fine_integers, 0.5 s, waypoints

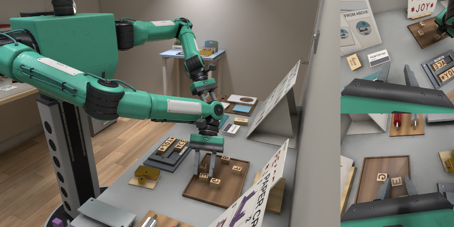R 652 51 37, 25 -59 -77, -92 -40 0, 38. L 491 362 124, 60 -22 -77, -35 -94 0, 38. Base. Camera 1024 -542 562, -59 69 -41, 77 64 -3
65213,5119,3669,22128,-14477,8013,3774,49098,36195,12386,28010,-5070,10119,3787,0,0,0

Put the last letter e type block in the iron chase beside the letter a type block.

65280,5005,3480,22105,-14499,8119,0,49094,36200,12387,28004,-5068,10121,3787,3,-6,0
